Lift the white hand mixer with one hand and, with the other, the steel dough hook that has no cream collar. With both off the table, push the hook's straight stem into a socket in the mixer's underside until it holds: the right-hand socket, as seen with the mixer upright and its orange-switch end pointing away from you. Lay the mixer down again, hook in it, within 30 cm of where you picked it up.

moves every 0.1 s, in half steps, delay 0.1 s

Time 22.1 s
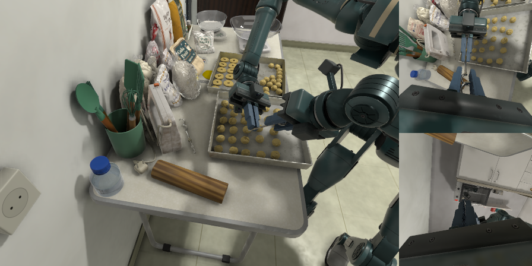C546 R534606358498512401590543503004e563549461 L541592349462575554585551489018e620561273

R500500500500500500540
hold
hold
hold
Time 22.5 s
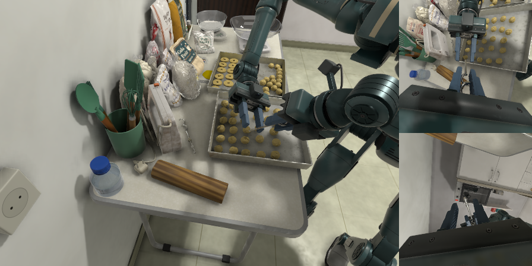C546 R534606358498512401590543503039e564549461 L541592349462575554586551489018e620561273

hold
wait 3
R499502503
R498504507
R496508514
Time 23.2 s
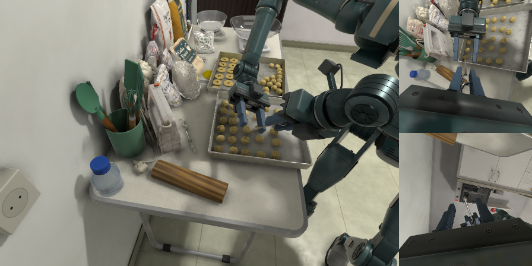C546 R534607358498512401590543503048e564549461 L541592349462575554586551489018e620561273

R493512523500502500500
R487514531497502499500
R482514537494504495500
R478510538493508490500
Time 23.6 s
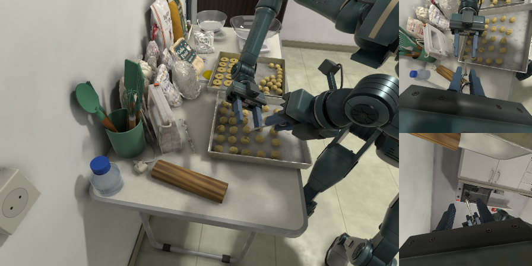C546 R532609364497511401590543502048e564549461 L541592349462575554586551489018e620561273

R476506537489510485500
R473498534485514479500
R469492528482516474500
R466488525480518470500
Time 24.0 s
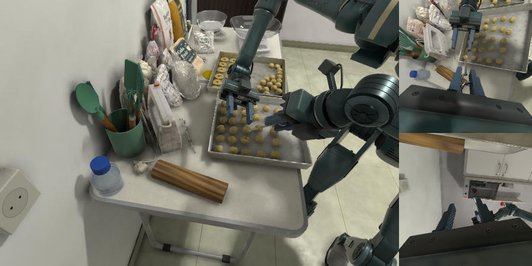C546 R527609371489503401595531491048e564549461 L541592349462575554586551489018e620561273

R466488525480518470500
R466488525480518470500e503508503
R466488525480518470500
R466488525479518473500
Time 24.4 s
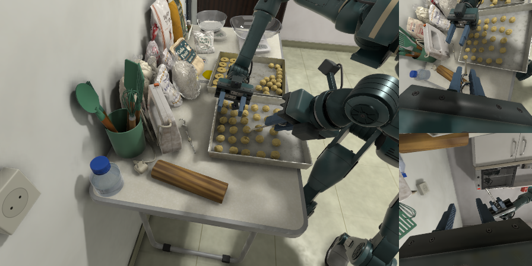C546 R520607376476493403597508476048e564550461 L541592349462575554586551489018e620561273

R467490527481520472500
R467490527480518470500
R467490527480518470500
R467492527478518471500
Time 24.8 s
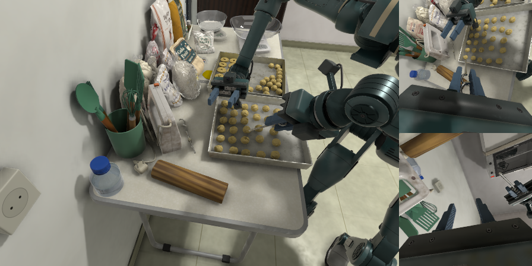C546 R512605382461486409592484464048e564550461 L541592349462575554586551489018e620561273

R468494527478518471500
R468496525479518473500
R469498522477516474500
R471502522475516472500
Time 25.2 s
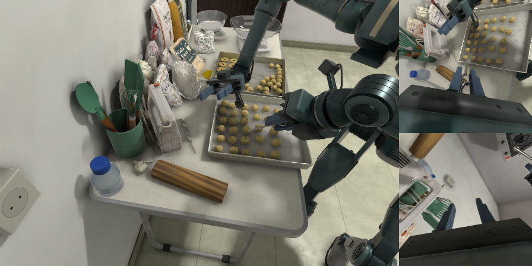C546 R506603387447482417581460457048e564550461 L541592349462575554586551489018e620561273

R473506521475516472500
R474508518475514474500
R474510518475514474500
R474510518475514472500
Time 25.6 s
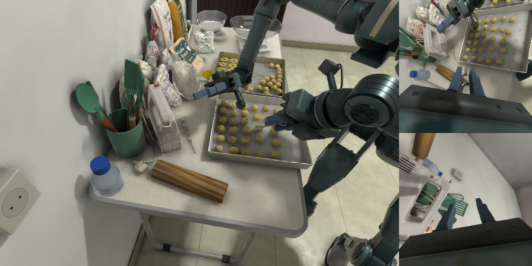C546 R500605391435480427566438458048e563551460 L541592349462575554586551489018e620561273

R476510518475514472500
R476510518475514474500
R474512518475514474500
R474512518475514472500
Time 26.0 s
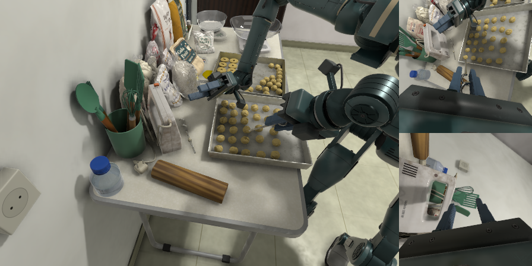C546 R495607395424481438548420465048e561552460 L541592349462575554586551489018e620561273

R476512518475514472500
R476512518473516475500
R476512518473516475500
R476512518475514474500
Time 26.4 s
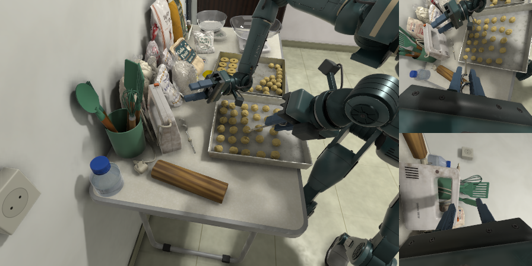C546 R490609398415486450528407478048e561553459 L541592349462575554586551489018e620561273

R476512518475514474500
R478512517476512476500
R481512514478510477500e507502508
R485508513484510482500
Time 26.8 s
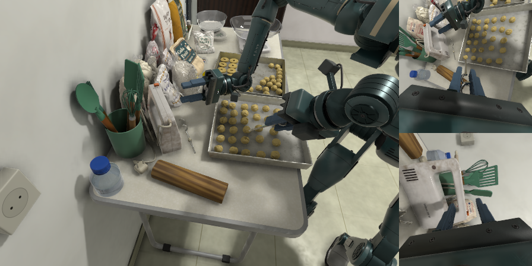C546 R485612402409494460509401493048e561553459 L541592349462575554586551489018e620561273

R490506507488508487500
R495506506493504492500
R497502503
hold
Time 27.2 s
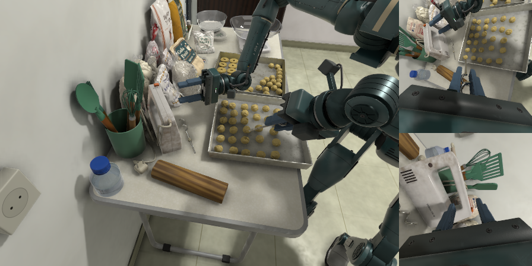C546 R483613404407499464501400500048e562553460 L541592349462575554586551489018e620561273

hold
hold
R494502500
R483502499500498500500
R467504495
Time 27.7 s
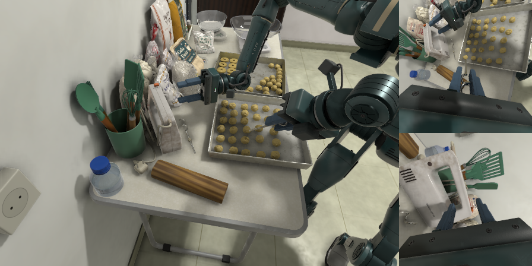C546 R482613404407500464501400500048e562553460 L541592349462575554586551489018e620561273

R456506495500496500500
R448508489
R443506486500498500500
R444502482
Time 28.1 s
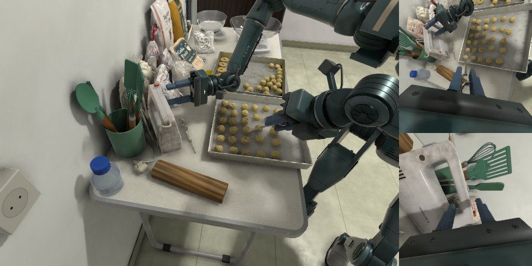C546 R473614402408500462500400500048e558556457 L541592349462575554586551489018e620561273

R450500482
R462500485
R474498489
R486500496
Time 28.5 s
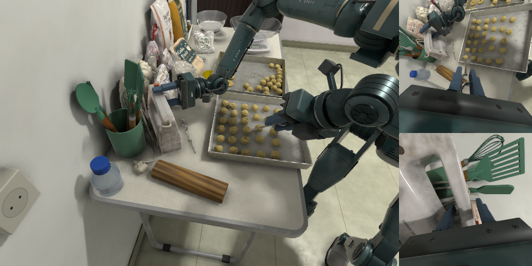C546 R463615399408499462501400500048e553559452 L541592349462575554586551489018e620561273

hold
R500500500
R500500500500500500460
R500500500500500500460
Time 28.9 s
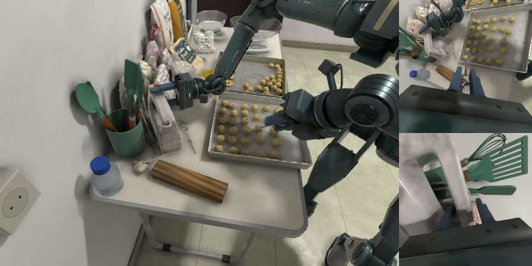C546 R462614398408500462500400500048e552559451 L541592349462575554586551489018e620561273

R500500500500500500460
R502500499500500500465
hold
hold
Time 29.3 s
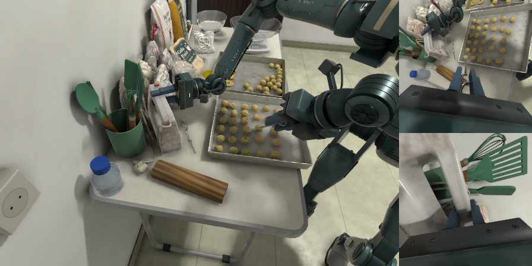C546 R462614398408500462500400500023e552559452 L541592349462575554586551489018e620561273

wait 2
R500496500
R502490499
R506476498
R511460496
R519444492
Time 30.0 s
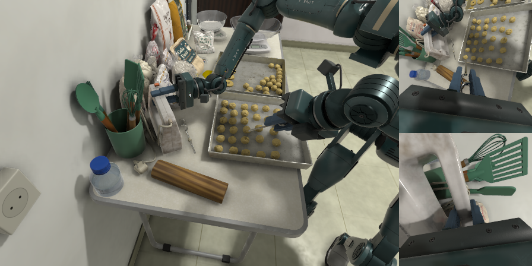C546 R463614398408501462500400499023e553558453 L541592350462575554586550489018e620561273

R526438490497500499500
R531440491494504495500
R534448494493508492500
R532462496491512486500
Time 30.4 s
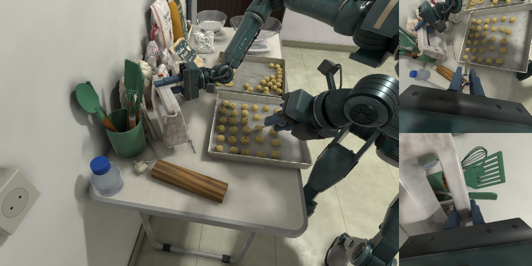C546 R467603397407502463498400500023e560554458 L541592349462575554586550489018e620561273

R530470501488516483500
R527478506487520479500
R524486509486522475500e521494514
R524488511485522473500e521496512
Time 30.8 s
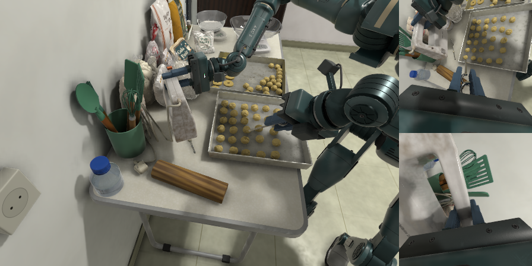C546 R473597397404512474486401507023e565551462 L541592350462575554586550489018e620561273

R524490509485522471500
R526490511485522471500
R526490509485524473500
R526490511485524473500 L502500499502500499500
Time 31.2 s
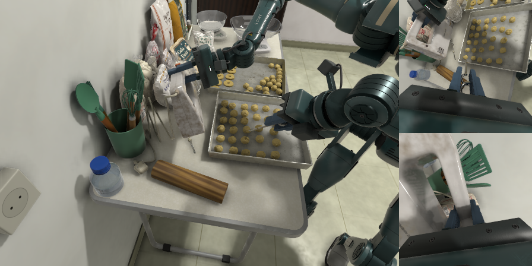C546 R478596400405530488468407519023e569550464 L541592349462575554586550489018e620561273

R526490509483524472500 L502500499508498498500
R526488511483524472500 L503500501513498496500
R528488508485522471500 L503502501519496494500
R526492509485522473500 L503502501527496492500
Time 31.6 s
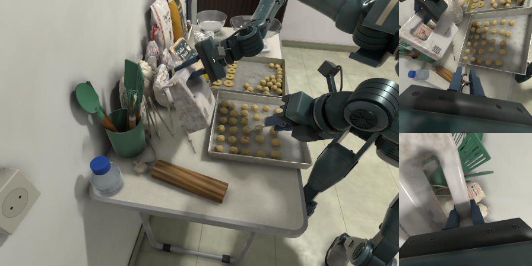C546 R484594402412548500455417534023e569549464 L541592350463573557587549492018e621563273

R524494509483524474500 L503502501532494490500
R524500509483524472500 L503502501534494489500
R524502509482524470500 L503502501536494489500
R523506507483522472500 L503502501536494489500
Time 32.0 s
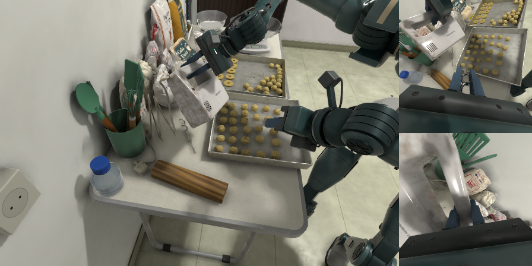C546 R489594404424565509447431549023e568549464 L541593350466562570590544505018e623571271

R523508506483522472500 L504502501536494489500
R523510507484522469500 L504502501536494489500
R523510507484522469500 L502502499536494489500
R523508506482522470500 L502500499536494489500
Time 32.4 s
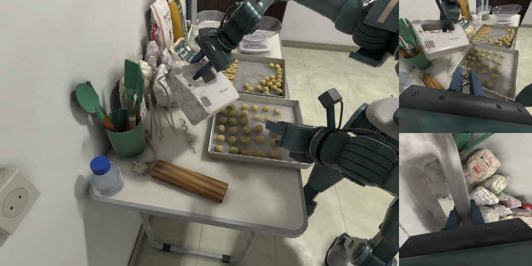C546 R493596406441580513443448564023e566550463 L542593350467545583592533519018e627582271

R525508505482522470500 L504502499536494489500
R525506505482522470500 L504500499536494489500
R525506505483522472500 L501500497536494489500
R525506505483522472500 L500500500534496489500
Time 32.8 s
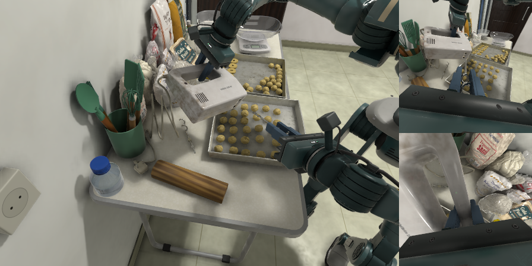C546 R498599408462592512445467577023e564551461 L542593350466524591594518530018e631592274

R525506505482520470500 L499500504532496490500
R524506503482520470500 L497500511527496492500
R522504504483520472500 L495500516521496493500
R520502502487518477500 L493498519513498496500
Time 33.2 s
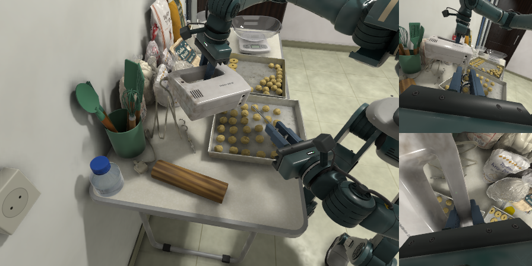C546 R503602409483598507453486587023e563551461 L542594351464506593593504536018e634600279

R517500501488514481500e501506502 L493498519
R513500500490510486500e501510502 L495500516502500499500
R508498500491506490500e503504501 L497500511
hold
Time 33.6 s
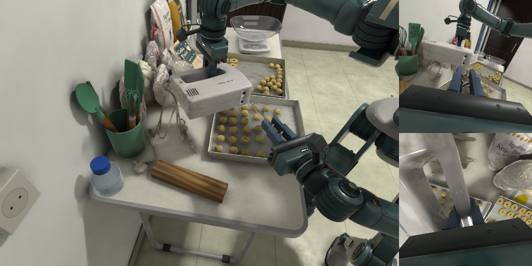C546 R506603409498600502462497592023e562552460 L540593354463500593593500537018e633602283

hold
R501492497494500500500
hold
R500494500492500500500
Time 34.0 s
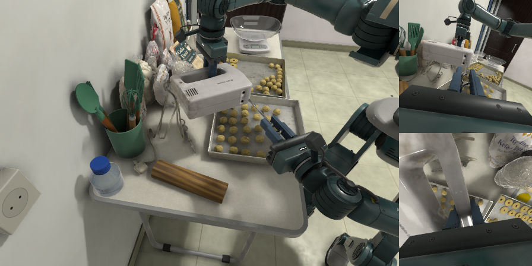C546 R506603409500600501463498593023e562552460 L540593355463500593593500537018e632602283

R500494500 L500500500
hold
hold
hold
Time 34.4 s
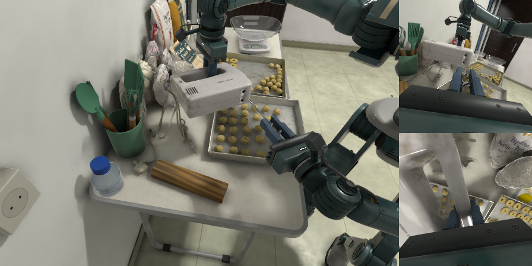C546 R506603410499600500463500593023e562552460 L540594355463500593593500537018e632602283

R503494497
hold
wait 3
L499494504
L497490509
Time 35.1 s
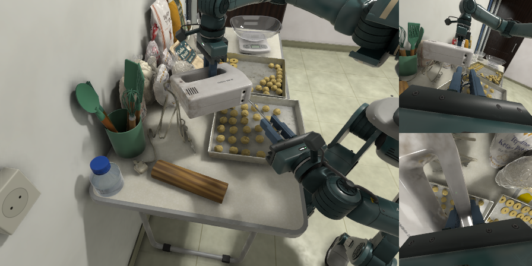C546 R507603410499600500463500593023e563552460 L540594355463500593593500537018e632602283

L495486516
L493486517
L494490514
L497494509
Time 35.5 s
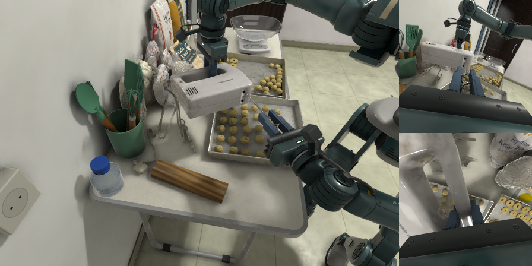C546 R507603410499600500463500593023e563552460 L538591358463500593593500537018e631601285

L499498504
L501498502
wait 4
L502498499
hold
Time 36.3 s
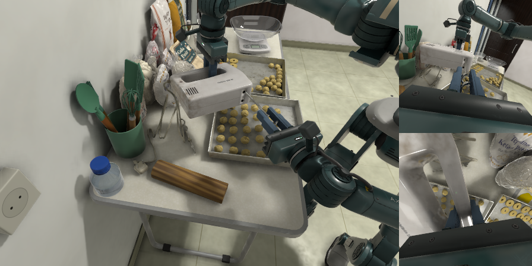C546 R507603410499600500463500593023e563552460 L538591359463500593593500537018e630600285

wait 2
L501500502
L499500504
L498502507
L499502509
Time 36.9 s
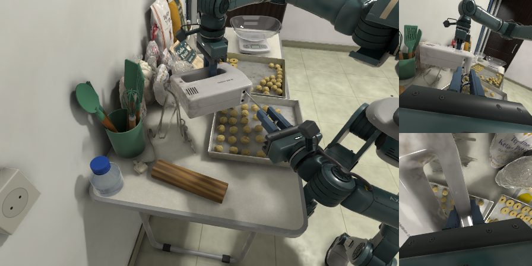C546 R507603410499600500463500593023e563552460 L538591360463500593593500537018e630600286

L497504509
L497502509
L499500509
L499500509
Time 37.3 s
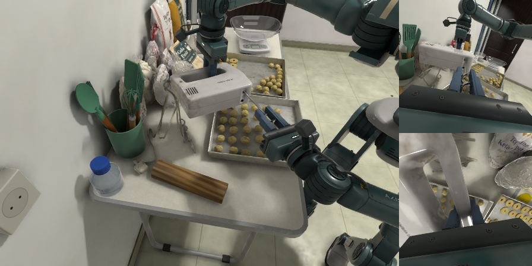C546 R506603410499600500463499593023e563552460 L537591361464500593593499536018e629600287

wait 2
L500498506
R504492492
hold
L501500502
L501500497
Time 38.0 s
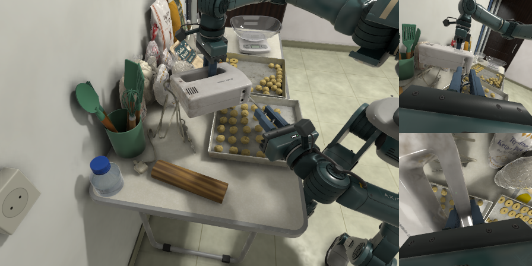C546 R506603410499600501463499593023e563552461 L537591361464500593593499536018e629600287

hold
L502498499
R501494496493500498500
hold
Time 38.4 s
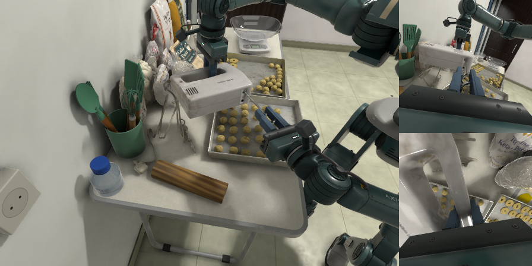C546 R507603410499600500463499593023e563552460 L537591361463500593593500537018e629600287

hold
hold
L501502502
hold
hold
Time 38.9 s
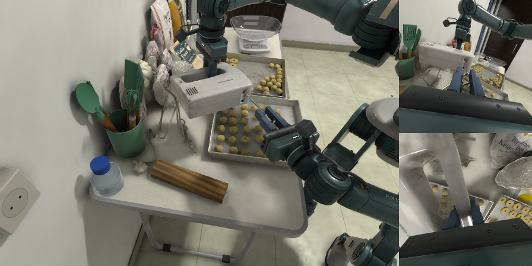C546 R506603410499600500463500593023e562552460 L537592361463500593593500537018e629600287

hold
L502500499
L502502499
hold
hold
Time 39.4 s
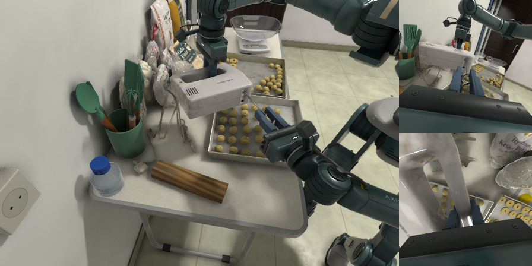C546 R506603409499600500463500593023e562552460 L537592361463500593593500537018e629601287

hold
L501500504
L500500506
hold
hold
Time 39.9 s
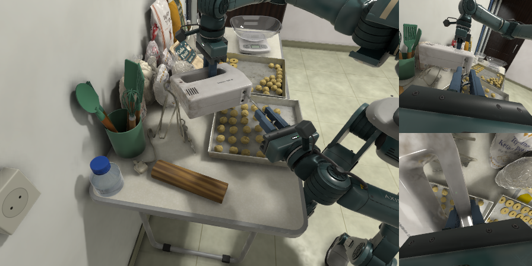C546 R506603410499600500462500593023e562552460 L537592361463500593593500537018e629601287

hold
L503500503
hold
L503500501
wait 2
